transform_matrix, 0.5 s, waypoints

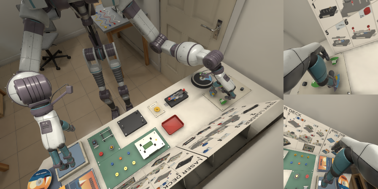R 798 -92 293, 0 0 -100, 100 0 0, 119, tips 21 -14 152, 30 130 154, 6 130 155. L 597 722 41, 0 2 -100, -79 -61 -1, 28, tips 24 -25 133, 25 -92 135, 8 -54 93. Base. Camera 1064 196 849, -61 5 -79, 21 97 -11
right matrix: 0.000 1.000 0.000 0.798 1.000 0.000 -0.001 -0.092 -0.001 0.000 -1.000 0.293; gripper: 0.119; thumb: 0.021 -0.014 0.152; index: 0.030 0.130 0.154; middle: 0.006 0.130 0.155
left matrix: 0.611 -0.792 -0.002 0.597 -0.792 -0.610 0.020 0.722 -0.017 -0.011 -1.000 0.041; gripper: 0.028; thumb: 0.024 -0.025 0.133; index: 0.025 -0.092 0.135; middle: 0.008 -0.054 0.093
base: 0.000 0.000 0.000

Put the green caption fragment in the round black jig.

right matrix: 0.000 1.000 0.000 0.798 1.000 0.000 0.000 -0.092 0.000 0.000 -1.000 0.292
left matrix: 0.372 -0.928 0.022 0.631 -0.928 -0.372 0.007 0.723 0.002 -0.024 -1.000 0.036; middle: 0.008 -0.054 0.092
